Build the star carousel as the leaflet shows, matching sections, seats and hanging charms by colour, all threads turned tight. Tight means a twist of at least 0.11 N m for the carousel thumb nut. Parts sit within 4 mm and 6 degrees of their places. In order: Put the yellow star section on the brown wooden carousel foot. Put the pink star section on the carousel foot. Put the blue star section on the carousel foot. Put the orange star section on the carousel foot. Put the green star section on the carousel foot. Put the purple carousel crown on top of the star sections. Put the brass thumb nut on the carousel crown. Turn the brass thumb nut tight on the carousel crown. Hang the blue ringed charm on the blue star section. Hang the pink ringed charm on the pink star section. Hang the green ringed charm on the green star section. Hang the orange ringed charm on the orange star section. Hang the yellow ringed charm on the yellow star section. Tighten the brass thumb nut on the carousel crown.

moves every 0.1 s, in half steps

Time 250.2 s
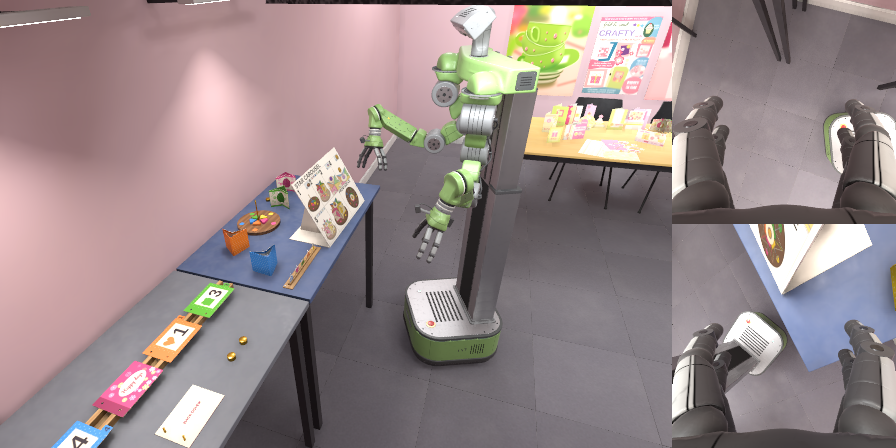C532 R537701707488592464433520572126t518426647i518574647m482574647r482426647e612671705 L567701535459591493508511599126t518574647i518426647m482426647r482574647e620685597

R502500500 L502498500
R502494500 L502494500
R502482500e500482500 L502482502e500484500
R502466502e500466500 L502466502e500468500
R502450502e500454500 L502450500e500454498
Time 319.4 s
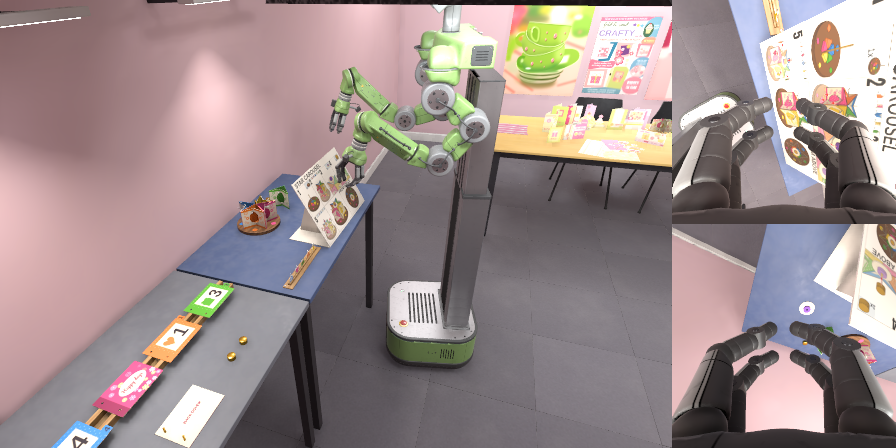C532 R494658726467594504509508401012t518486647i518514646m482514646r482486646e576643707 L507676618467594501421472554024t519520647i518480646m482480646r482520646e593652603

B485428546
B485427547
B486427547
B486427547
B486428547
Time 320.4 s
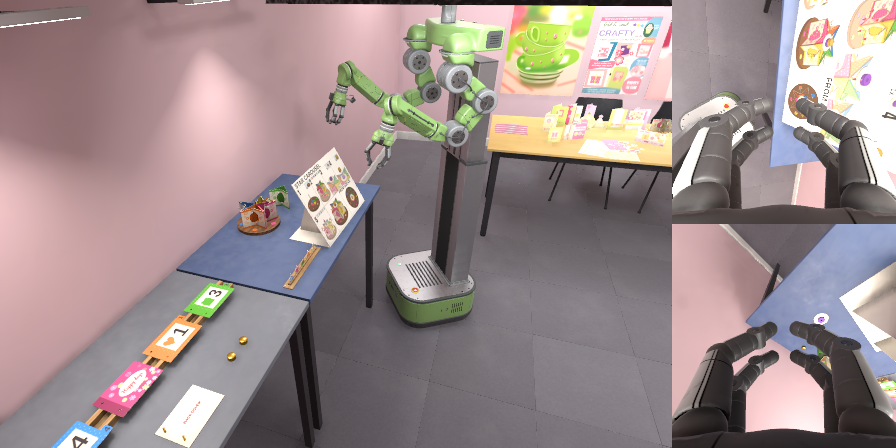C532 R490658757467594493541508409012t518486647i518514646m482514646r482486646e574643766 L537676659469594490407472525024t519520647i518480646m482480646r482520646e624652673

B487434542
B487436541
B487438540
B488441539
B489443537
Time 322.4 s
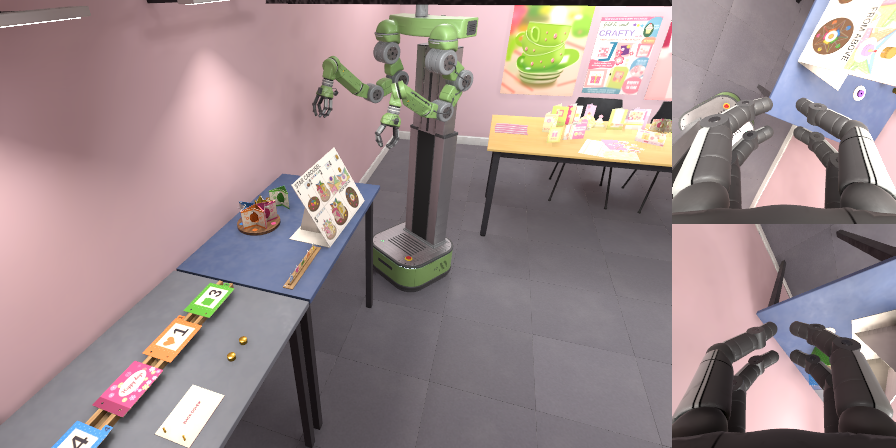C532 R474658787472594482571508430012t518486647i518514646m482514646r482486646e548643827 L553676712474594480404472491024t519520647i518480646m482480646r482520646e629652759

hold
hold
hold
B501497504
B505492512
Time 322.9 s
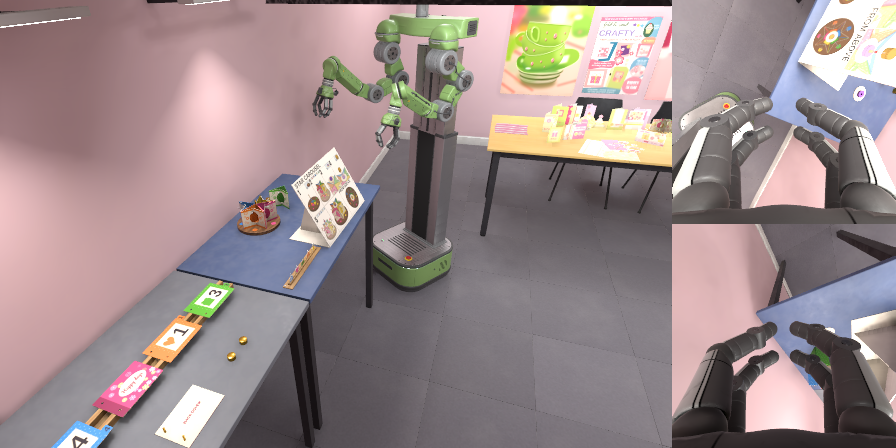C532 R475657786472594482571508430012t518486647i518514646m482514646r482486646e548643827 L554676712474594480405472490024t519520647i518480646m482480646r482520646e629652759

B510484523
B516476534
B520469544
B525463553
B529458562
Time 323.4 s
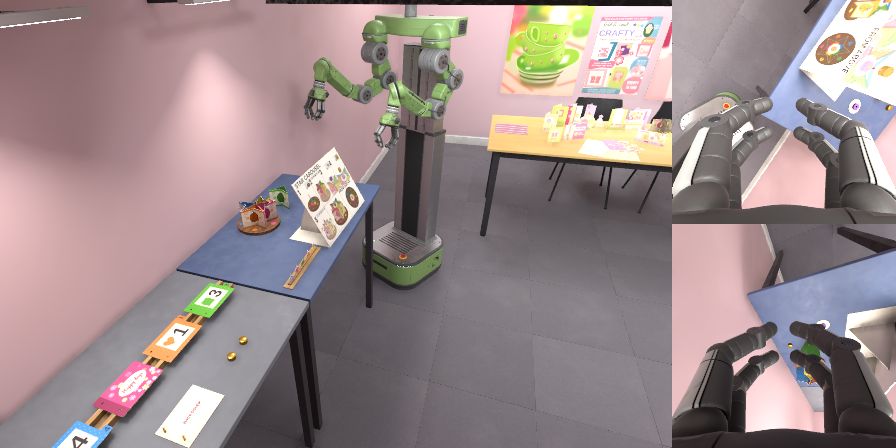C532 R463657773475594478580508441012t518486647i518514646m482514646r482486646e532643825 L552676711477594476407472477024t519520647i518480646m482480646r482520646e621652767

B533453569
B535449575
B538447579
B540445583
B540444585
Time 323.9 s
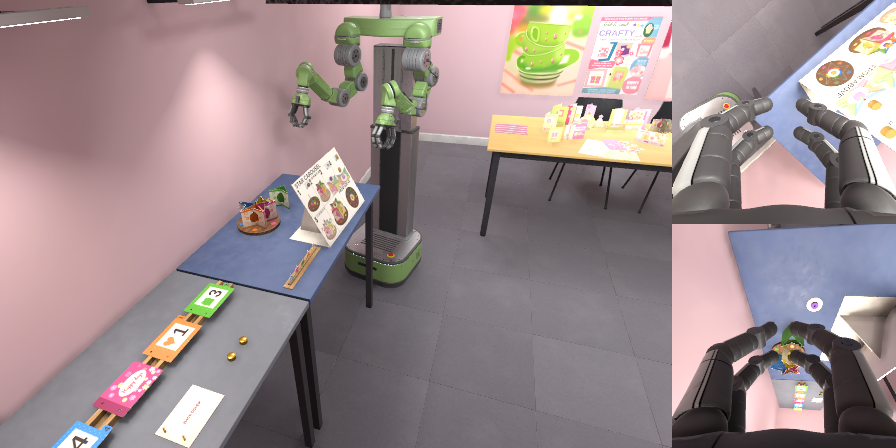C532 R447657743482594472594508466012t518486647i518514646m482514646r482486646e500643812 L549676708485594471417472452024t519520647i518480646m482480646r482520646e601652781

B540444584
B539445582
B537447578
B535451574
B532455567
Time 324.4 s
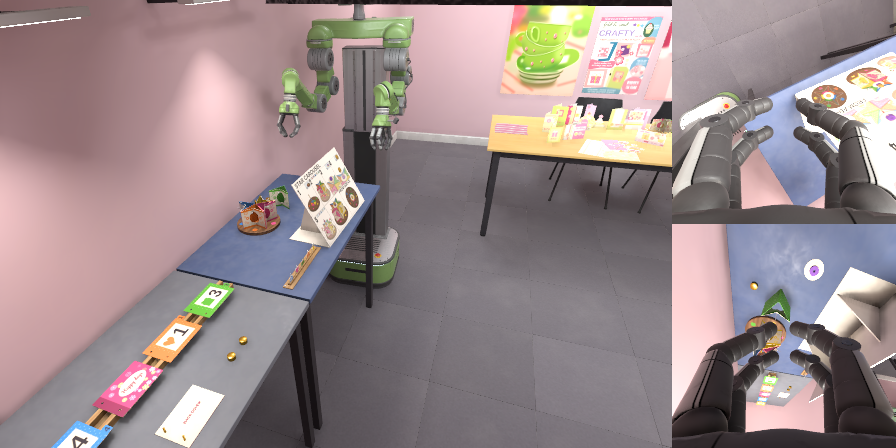C532 R439658709491594468599508493012t518486647i518514646m482514646r482486646e471643790 L547676704494594468434472431024t519520647i518480646m482480646r482520646e576652788

B528460559
B523465551
B519472542
B514479531
B509486520
